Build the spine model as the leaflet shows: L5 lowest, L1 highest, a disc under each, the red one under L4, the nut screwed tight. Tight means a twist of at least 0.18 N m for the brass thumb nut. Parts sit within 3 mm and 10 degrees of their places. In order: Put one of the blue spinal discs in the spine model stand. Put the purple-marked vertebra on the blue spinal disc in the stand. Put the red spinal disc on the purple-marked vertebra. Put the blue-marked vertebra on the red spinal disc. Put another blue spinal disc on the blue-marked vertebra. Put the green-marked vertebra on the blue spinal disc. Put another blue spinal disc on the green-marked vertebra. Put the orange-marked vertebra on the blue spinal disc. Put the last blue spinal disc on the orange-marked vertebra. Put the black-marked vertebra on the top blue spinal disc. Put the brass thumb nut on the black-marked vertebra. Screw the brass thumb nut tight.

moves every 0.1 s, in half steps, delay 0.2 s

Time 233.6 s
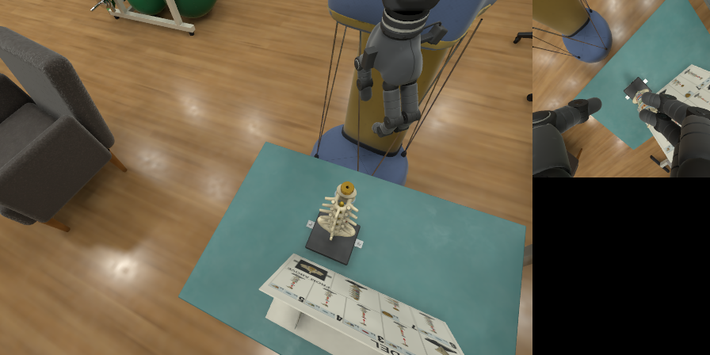C560 R542612350500600500528500404061t500458667i515541669m485541669e450490397

hold
hold
hold
hold
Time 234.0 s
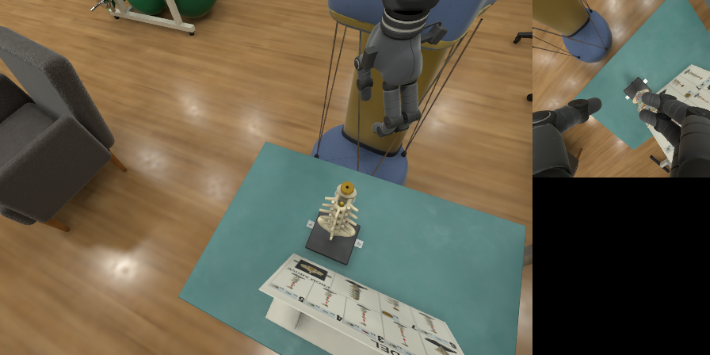C560 R542612350500600500528500404061t500458667i515541669m485541669e450490397

hold
hold
hold
hold
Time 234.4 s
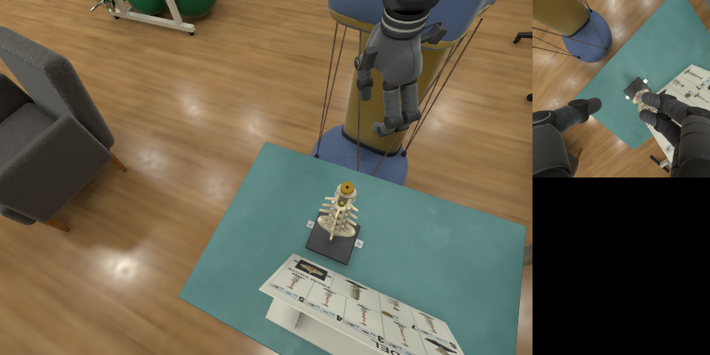C560 R542612350500600500528500404061t500458667i515541669m485541669e450490397

done
